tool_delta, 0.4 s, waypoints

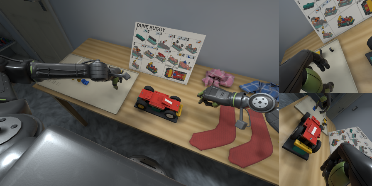R 304 518 309, -11 95 29, -81 -26 53, 0, tips 21 44 80, 17 46 124, 6 43 75, -10 40 66, -22 39 60. L -120 519 428, 0 100 1, -17 1 -98, 34, tips 15 -22 124, 24 -70 125, 6 -72 125, -10 -40 66, -21 -39 59. Base. Head 22 55. Camera 624, 0 82 58, 100 0 0

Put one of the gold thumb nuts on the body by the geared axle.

R499499500499500500500t500500499i500501501m500500500r500500500l500500500 L402481508499499488495t501496500i499503500m500502499r500500499l500500499 B500500500 E497499
